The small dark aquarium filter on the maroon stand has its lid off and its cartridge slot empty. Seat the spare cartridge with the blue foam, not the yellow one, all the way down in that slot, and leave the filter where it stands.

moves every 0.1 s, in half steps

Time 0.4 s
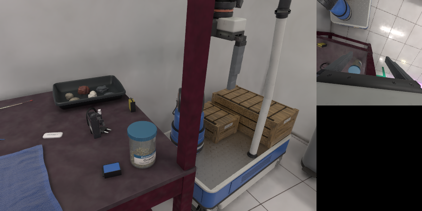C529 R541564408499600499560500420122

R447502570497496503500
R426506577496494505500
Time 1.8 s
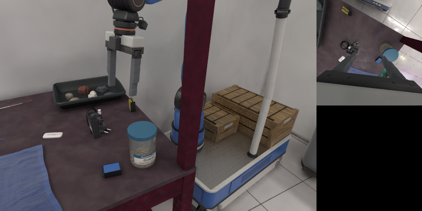C529 R471581422490599488572499431100

R436516478498496506500
R462508487499498504500
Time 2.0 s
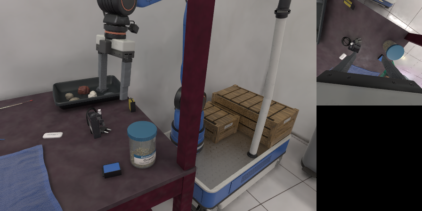C529 R466582421489599488573499431100

hold
hold
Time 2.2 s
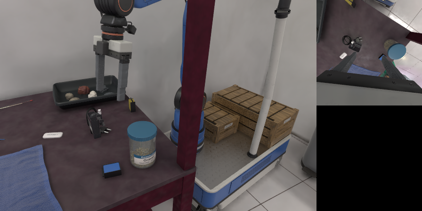C529 R464583420489599487573500431100

R502496499
hold
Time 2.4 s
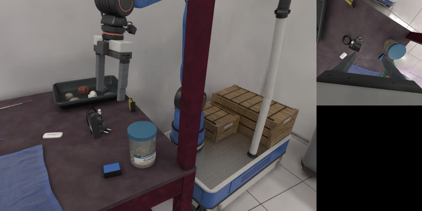C529 R464583420488599487573500431100

hold
hold
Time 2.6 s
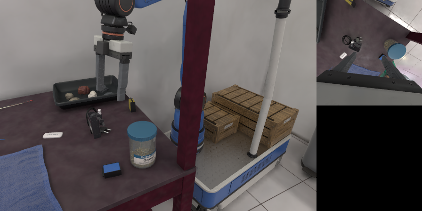C529 R464583420488599487573500431100

R502494501
hold
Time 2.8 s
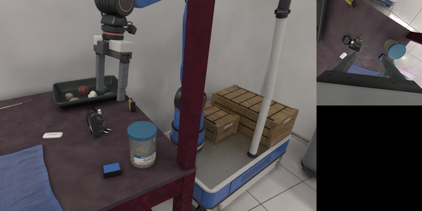C529 R464583420488599487573500431100

R504494501
hold
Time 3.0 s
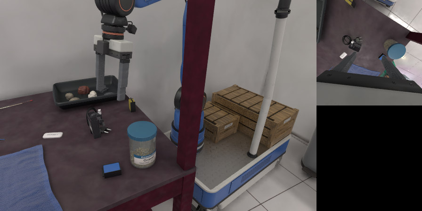C529 R464583420488599487573500431100

R502496501
hold
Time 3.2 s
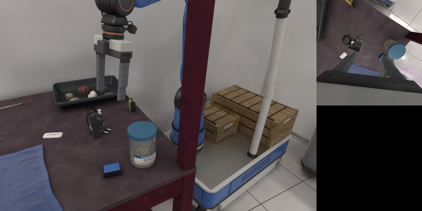C529 R464583420488599487573500431100

R501498498500498500460
R500500492502488499460
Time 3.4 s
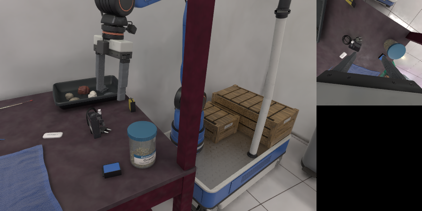C529 R464583420489599487574500432100

R499504481505472495460
R498512464510446488468
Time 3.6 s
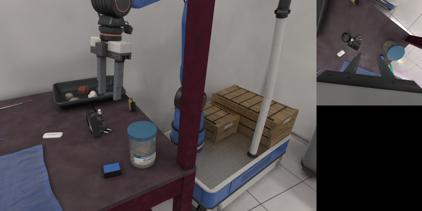C529 R464584417492599489581500441060

R496518449511426482500
R494526442510416480500
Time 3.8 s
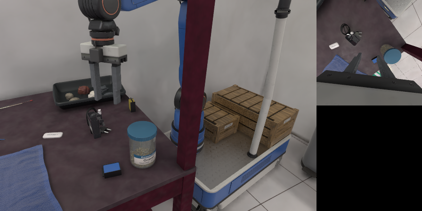C529 R463586412502600492594496466060

R494526442507414477500
R494526442501412475500
